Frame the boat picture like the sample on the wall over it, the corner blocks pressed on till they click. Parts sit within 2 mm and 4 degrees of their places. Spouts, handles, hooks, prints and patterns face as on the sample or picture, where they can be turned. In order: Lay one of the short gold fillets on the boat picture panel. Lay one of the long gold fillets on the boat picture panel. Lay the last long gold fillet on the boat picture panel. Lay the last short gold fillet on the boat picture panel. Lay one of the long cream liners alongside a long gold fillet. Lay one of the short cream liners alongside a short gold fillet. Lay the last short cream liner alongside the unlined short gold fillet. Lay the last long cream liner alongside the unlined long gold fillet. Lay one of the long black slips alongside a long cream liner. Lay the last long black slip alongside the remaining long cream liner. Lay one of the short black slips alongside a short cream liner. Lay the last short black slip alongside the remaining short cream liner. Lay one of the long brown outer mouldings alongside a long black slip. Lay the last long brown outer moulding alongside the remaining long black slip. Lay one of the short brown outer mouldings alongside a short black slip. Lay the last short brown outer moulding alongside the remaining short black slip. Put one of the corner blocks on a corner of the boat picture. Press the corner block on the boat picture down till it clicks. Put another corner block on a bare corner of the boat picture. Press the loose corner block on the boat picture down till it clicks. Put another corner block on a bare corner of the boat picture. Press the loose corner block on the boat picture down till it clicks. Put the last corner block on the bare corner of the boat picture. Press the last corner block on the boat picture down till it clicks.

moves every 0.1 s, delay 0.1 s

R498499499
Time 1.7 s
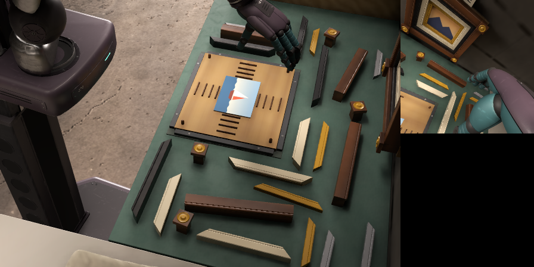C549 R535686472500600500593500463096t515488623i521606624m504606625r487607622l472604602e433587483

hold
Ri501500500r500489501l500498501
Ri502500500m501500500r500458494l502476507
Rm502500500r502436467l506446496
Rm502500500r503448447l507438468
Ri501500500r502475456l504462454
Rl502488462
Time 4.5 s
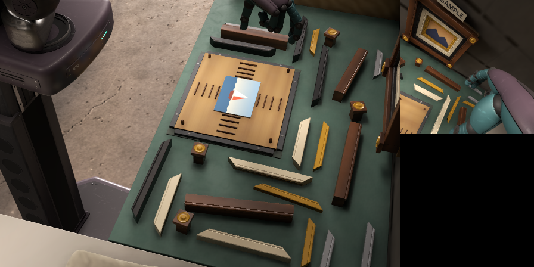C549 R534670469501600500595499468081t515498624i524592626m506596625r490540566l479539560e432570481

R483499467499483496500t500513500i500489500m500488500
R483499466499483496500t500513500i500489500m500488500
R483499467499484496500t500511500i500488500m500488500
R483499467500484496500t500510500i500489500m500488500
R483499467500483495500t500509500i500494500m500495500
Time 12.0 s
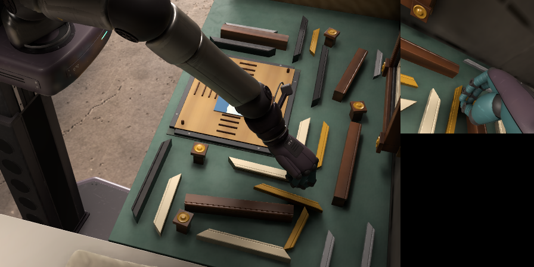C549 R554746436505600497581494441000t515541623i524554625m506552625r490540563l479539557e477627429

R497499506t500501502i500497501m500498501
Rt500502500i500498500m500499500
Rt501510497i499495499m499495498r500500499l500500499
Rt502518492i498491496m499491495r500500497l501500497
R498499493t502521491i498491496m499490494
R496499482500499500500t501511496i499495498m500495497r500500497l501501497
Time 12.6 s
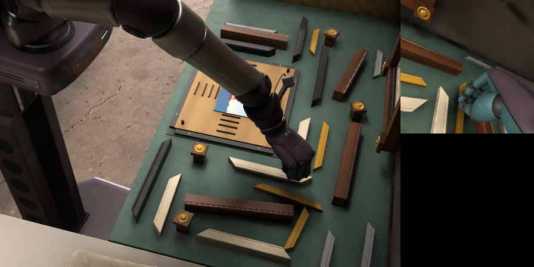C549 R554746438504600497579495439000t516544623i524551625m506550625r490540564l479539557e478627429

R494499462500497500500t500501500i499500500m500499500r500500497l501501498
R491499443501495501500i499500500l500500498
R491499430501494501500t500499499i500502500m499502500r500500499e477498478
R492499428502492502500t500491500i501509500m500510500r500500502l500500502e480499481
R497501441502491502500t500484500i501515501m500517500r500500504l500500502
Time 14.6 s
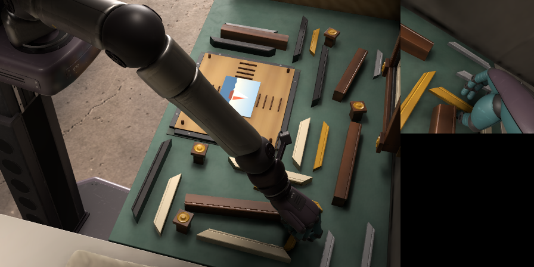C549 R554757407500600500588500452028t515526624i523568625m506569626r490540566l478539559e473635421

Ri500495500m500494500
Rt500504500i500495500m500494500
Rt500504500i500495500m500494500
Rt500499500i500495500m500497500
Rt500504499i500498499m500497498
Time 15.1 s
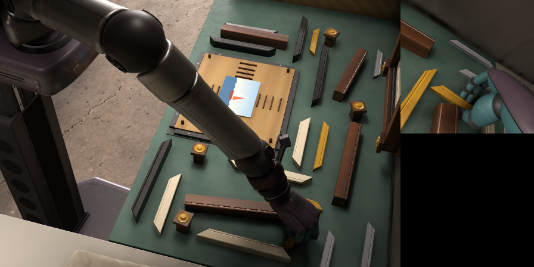C549 R554758407500600500588500452015t515530625i524561626m506560626r490540566l478539559e473637420

Rt501513496i499495498m500494497r500500498l501501498
Rt502522493i499493497m499491496r500500497
Rt502523492i498491497m499490496l501500497
R499498501m499489495r500500497l500500498
R499491501i498490497r500500497l500500498
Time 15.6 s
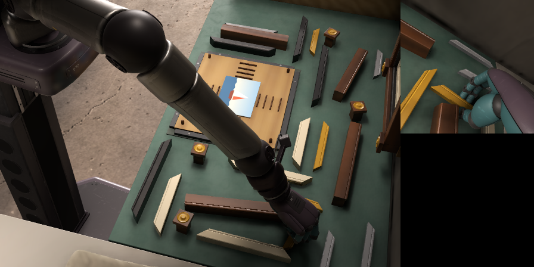C549 R554758407500600500588500452013t515532624i523560625m506560626r490540563l479539557e473637420

R499482501r500500497l500500498e501484506
R499471502500501500500i499489496r500500497l501501498e501474510
R498465506500502500500e500468513
R496469515500505500500r500500497l500501498e499471512
R493477528500508500500e499478510
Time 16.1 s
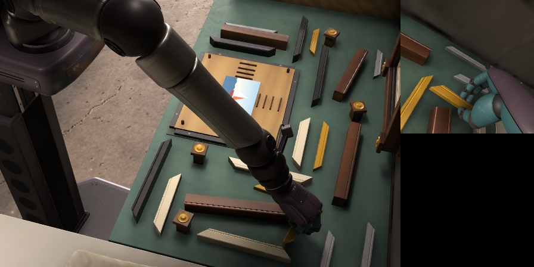C549 R554749409500600500587500451012t515532624i524560625m506559626r491540559l479541554e473628423

R490487545501513501500e503485511
R488494560500518501500r499501499l500501498
R486498572500521500500
R485499579500523500500
R484499581500524500500r500501499
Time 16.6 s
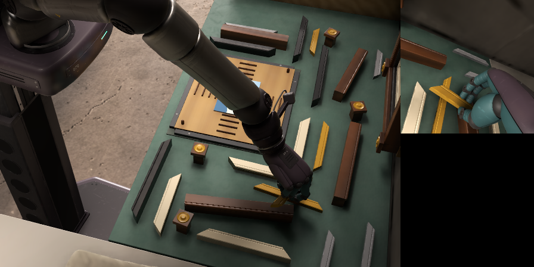C549 R550746428500600500575500434012t515532624i524560625m506559626r490541557l478542551e475624428

R483499582500525500500e529505537
R482500582500525500500
R482500582500525501500r500502499
R482499582500525501500
R483499582500525501500
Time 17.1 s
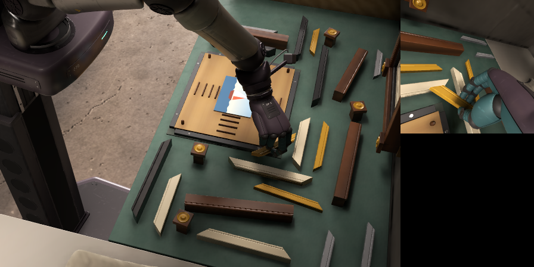C549 R543746461500600500548500412012t515532624i524560625m506559626r490542556l478542551e486625443

R483500582500525501500
R483500582500524500500
R482500582500524500500
R482499581500524500500
R482499581501525501500
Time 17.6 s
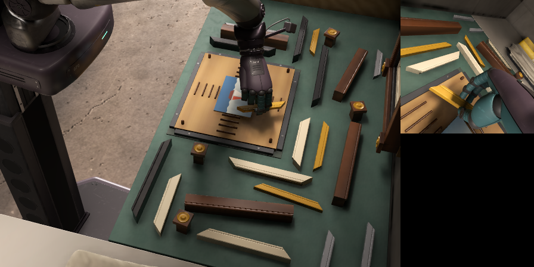C549 R536746497501600500512500401012t515532624i524560625m506559626r490543556l478542551e498634468

R482500580501525501500
R483501576501523501500
R485502569500521500500
R487508555500517500500
R490513540500513500500
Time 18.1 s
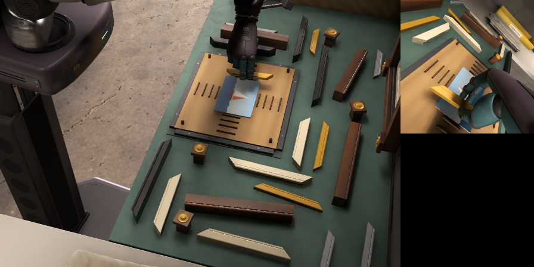C549 R530746525500600500483500401012t515532624i524560625m506559626r490543556l478542551e501642486

R493517524
R497515512
R498511504
hold
hold
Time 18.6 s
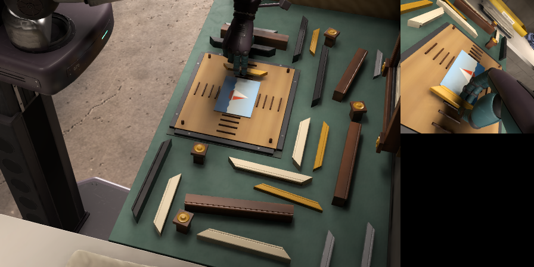C549 R528752533500600500475500403012t515532624i524560625m506559626r490543556l478542551e501650496

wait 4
R499498499
hold
hold
R499499499
hold
hold
R498500497499500500500
R498501494498499500500
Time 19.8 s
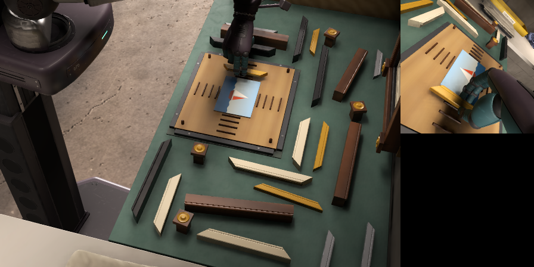C549 R528752533500600500475500403012t515532624i524560625m506559626r490543556l478542551e501651496

R497502492497498500500
R497502492
R497502493
hold
R499502497
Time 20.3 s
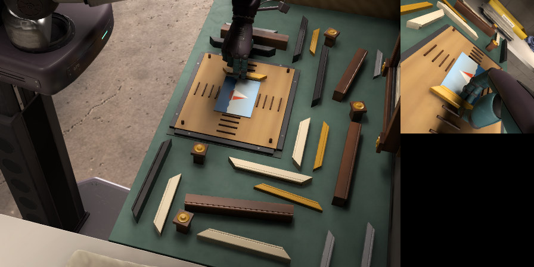C549 R528753530500600497477497403012t515532624i524560625m506559626r490543556l478542551e501651495

R499502499t501516495i499492498m500492497
R499503499t500505499i500497499m500497499
Rt500499500i500501500m500501500
Rt500497500i500503500m500503500
R499500500t500496500i500505500m500505500
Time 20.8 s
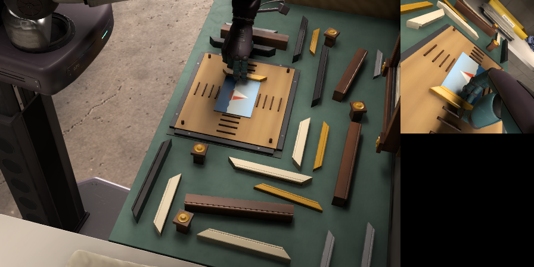C549 R528754530500600497477497403016t515530624i524561625m506561626r490543556l478542551e501651495

R499494499t500495500i500507500m500508500r500498504l500498504
R499487497t500494500i500504500m500505500r500499504l500499503
R502481489t500496500r500498507l501498506
R506479479500501500500t500499500i500501500m500501500
R511484463r500500504l500500503
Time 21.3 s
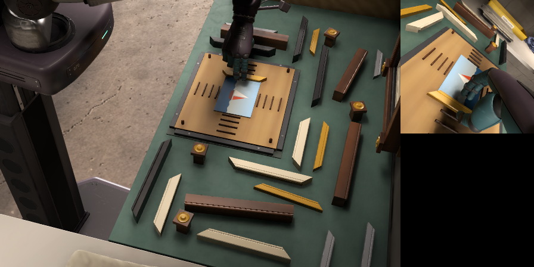C549 R528750528500600497477497403028t515524624i524567625m506568626r490541562l479540556e501649494

R516490449500502500500t500501500r500500502l500500502
R519496436500503500500r500500502l500500502
R522498428501504500500
R523498424501504500500r500500502
R524499423501504500500
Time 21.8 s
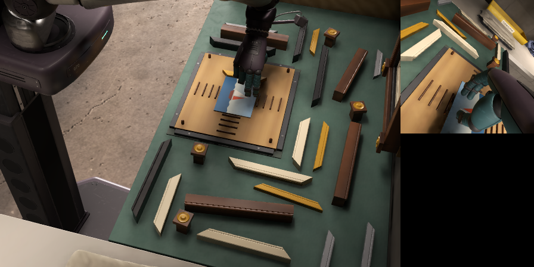C549 R537747503499600498473498404028t515525624i524568625m506568626r490541565l479539559e501643476

R524499422500504500500
R524499423500504499500
R523499422500503499500
R524499422500503499500
R524499422500503500500
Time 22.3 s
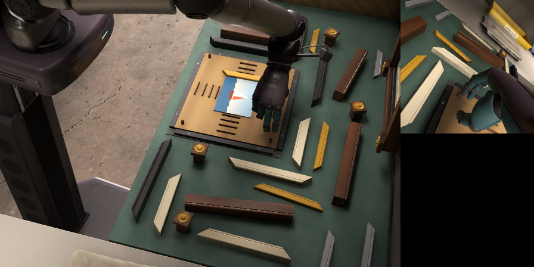C549 R548747473500600499468499405028t515525624i524568625m506568626r490541566l479539559e498642459

R524499422500504500500
R523499423500504499500
R523499423500504499500
R521500427500503499500
R520501434500503499500
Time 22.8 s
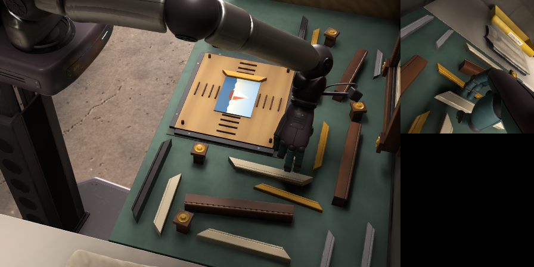C549 R557747445500600499463499407028t515525624i524568625m506568626r490541566l479539559e495646451

R515507447
R511512460500502499500
R506516475
R502515487
R500510495
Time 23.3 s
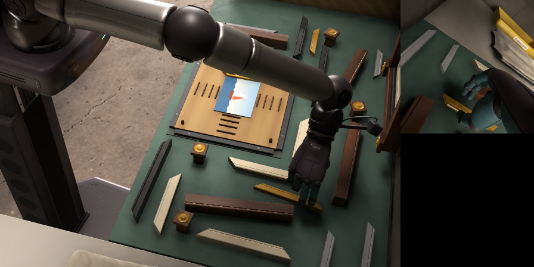C549 R563752427500600500461500408028t515525624i524568625m506568626r490541566l479539559e495656447

hold
R499501500500500500500
hold
hold
hold
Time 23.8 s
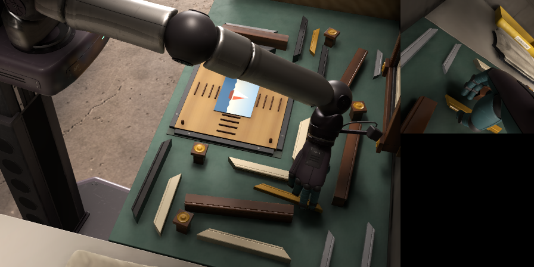C549 R563753427500600500461500408028t515525624i524568625m506568626r490541566l479539559e495657448

R499501500
R499503500
R499505501
R499506501500499501500
R499506500
R499505500
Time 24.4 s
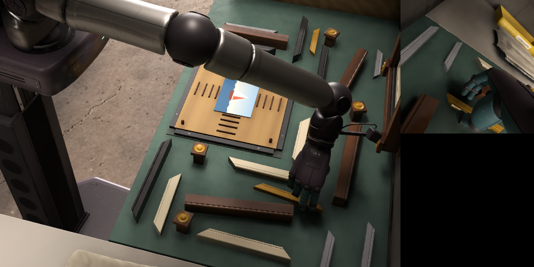C549 R563755427500600500461500408028t515525624i524568625m506568626r490541566l479539559e495659448

R499505500
R499505500
R499504500
R499504500
R498503500
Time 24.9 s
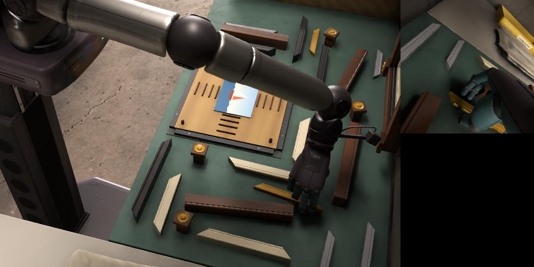C549 R563758427499600500461500408028t515525624i524568625m506568626r490541566l479539559e495662450

R498503499
R498503499
R499503499
R499503500
R499503500
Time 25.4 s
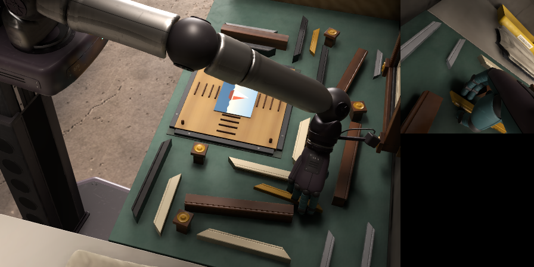C549 R563759427499600500461499408028t515525624i524568625m506568626r490541566l479539559e495663450

R498504500
R499499500m500500499
hold
hold
R498499500
Rm500500501
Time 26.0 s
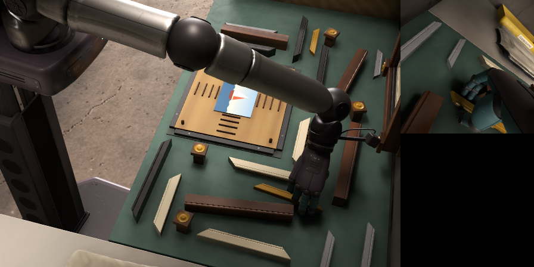C549 R564759427499600500461500408027t515526624i524568625m506568625r490541566l479539559e495663450

hold
Rt501499500
R498498500
R498497500t500504500i500495500m500494500
hold
R499498499i500495500m500494500
Rt500504500i500494500m500494500
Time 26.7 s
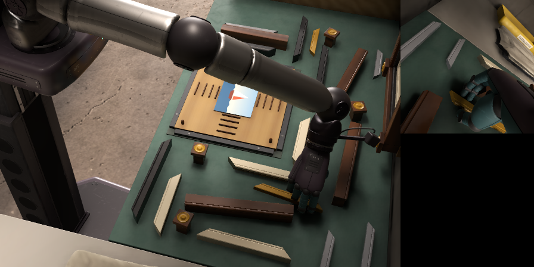C549 R563759427499600500461500408021t515528624i524565626m506564626r490541566l479539559e495662450

Rt500504500i500495500m500494500
Rt500501500i500494500m500496499
Rt500503499i499498499
Rt501512497i498495498m500494497r500500498l500500499
Rt502521493i498492497m499491496r500500497l501500497
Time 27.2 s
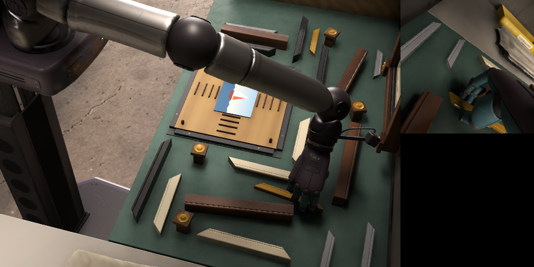C549 R563759427499600500461500408015t515529625i524559626m506559626r490541566l479539559e495662450

Rt502523492i498491496m499490495
R498495500i498489496m499489495r500500497
R498488500r500500497l500500498
R498480504500498499500l500500498
R497472513500494499500r500500497l500500498
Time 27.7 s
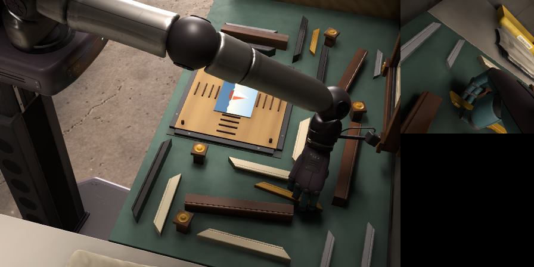C549 R563757427499600500461500408012t515532624i523559625m506559626r490541562l479539556e495660449

R494472525500487500500r500500497l500501498
R491478540500479500500
R488488554500471500500t501521493r500501497l500501498
R486494566500465500500
R484498573500461500500
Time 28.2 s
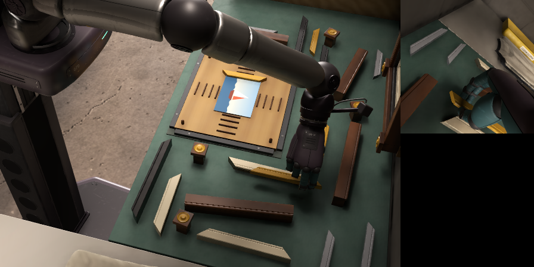C549 R561749440500600499485499401012t515531624i523559625m506559626r491541558l479541553e494644447

R483499577501460500500r499501499l500501499
R483499578501459500500
R483499578501459500500
R483499578500458500500r500501499
R483499578500458500500
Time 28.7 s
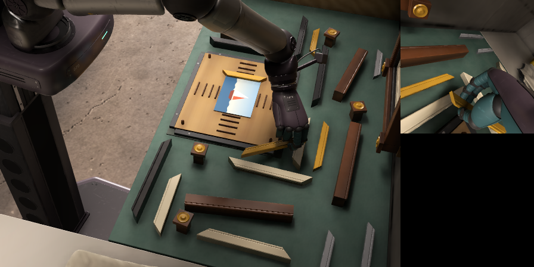C549 R555749471500600499540499408012t515531624i523559625m506559626r490542557l478542551e494633455

R483499578500458500500
R483499577501459500500
R483499575501460500500e504496522
R484499571501462500500e504498521
R485501563500466500500e504501519
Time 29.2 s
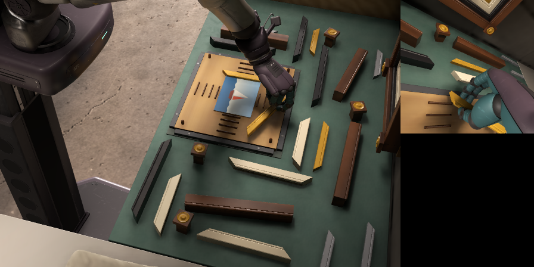C549 R548749502500600499583500445012t515531624i523559625m506559626r490543556l478542551e496630465

R488504550500473500500e505505518
R491507536500481500500e505509513
R494509521501489500500e504509508
R497508509
R498505503
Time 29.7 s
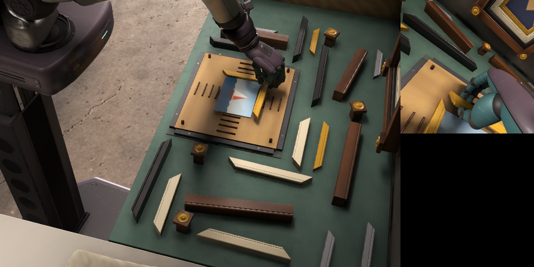C549 R544751518500600499596500473012t515531624i523559625m506559626r490543556l478542551e497631470

hold
hold
hold
R497500500499499499500
R495501500498499499500
R493502500498498499500
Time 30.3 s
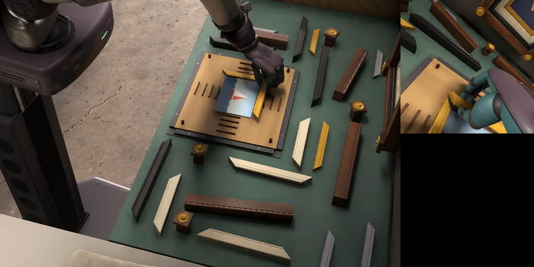C549 R544752519500600500597500474012t515531624i523559625m506559626r490543556l478542551e498632470

R492503501498499499500
hold
R495502500
R497503499
R498504499t501516495i499492498m500492497
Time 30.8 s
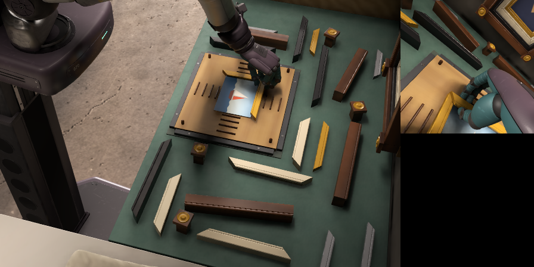C549 R542753520501600497597498476012t515531624i523559625m506559626r490543556l478542551e498633472

Rt500506499i500497499m500497499
R499502499t500499500i500501500m500501500
Rt500497500i500503500m500503500
R499500499t500495500i499505500m500505500
R499494499t500493500i500507499m500508499r500500503l500499501
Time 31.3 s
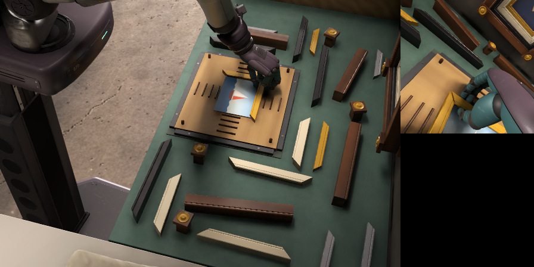C549 R542754520501600497597498476017t515530624i523562626m506562626r490543556l478542551e498634472

R501488497t500493500m500506499r500499504l501498505
R506481490t500497500i501503500m500503499r500498507l500499504
R512479480i500502500m500501500r500499504l500499503
R522483466500501499500t500502500r500501503l500500502
R530490454r500500502e492492472
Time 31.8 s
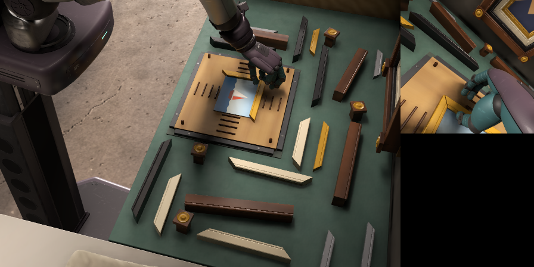C549 R545749516501600497597498476029t515524624i523568625m506568625r490541562l478540556e496629469

R539495442l500500502e492498467
R544498434501501499500r500500502
R546499430501502498500r500500502l500500502
R546499429
R544499433500502498500r500499501l501500501
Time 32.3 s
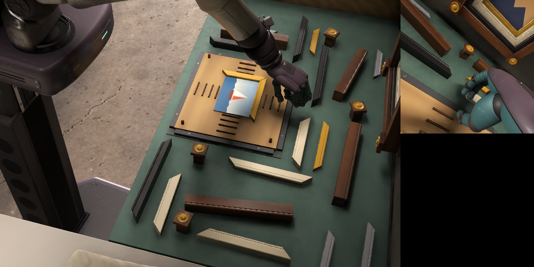C549 R561748493502600498596497474028t515525624i523569625m506568625r490541565l478540558e493629456

R540501439500502498500e497513481
R532506452l501499501
R523512463
R514515478
R506515488500500499500
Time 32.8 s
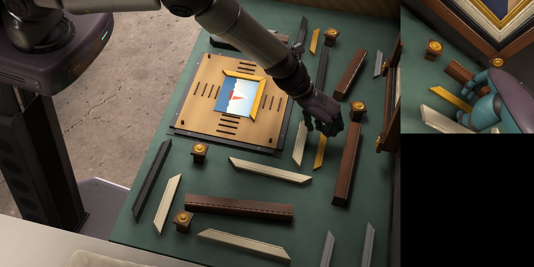C549 R575750473504600498596496472028t515525624i523569625m506568625r490540566l479539560e493633451

R502510495
R499505498
R499501499
hold
hold
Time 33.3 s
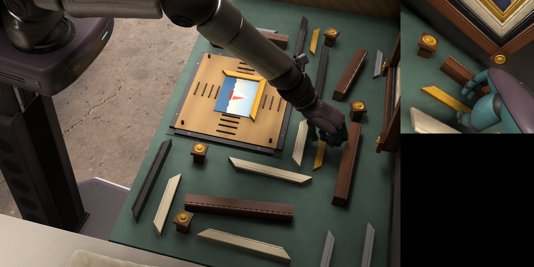C549 R577754470504600498596495472028t515525624i523569625m506568625r490540566l479539560e494637451

R499505500
R498510500501501500500
R498513500
R498512500t500504500i500497500m500495500
R499508500
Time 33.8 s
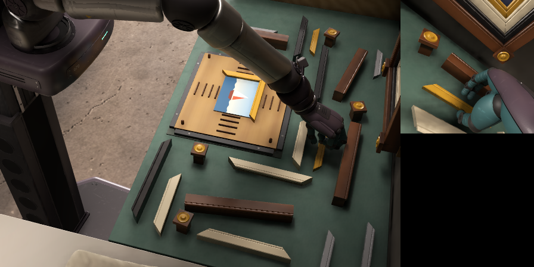C549 R577757470504600499596496471028t515525624i523569625m506568625r490540566l479539560e494640451

Rt500504500m500495500
Rt500504500i500497500m500495500
Ri500497500m500495500
Rt500503500i500497500m500495500
Rt500499500i500497500m500500499
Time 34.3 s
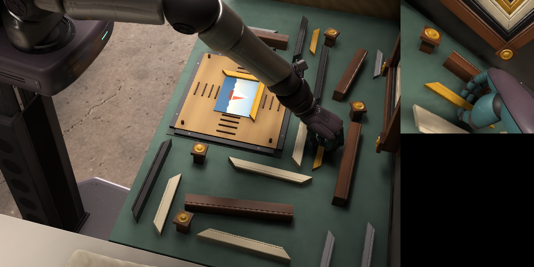C549 R577759470504600499596496471017t515530624i523564625m506561626r490540566l479539560e495642451

Ri500497500m500501499
Rt500499500i500497501
Ri500496500
Ri500495500
Rt500504499i500498499m500499500
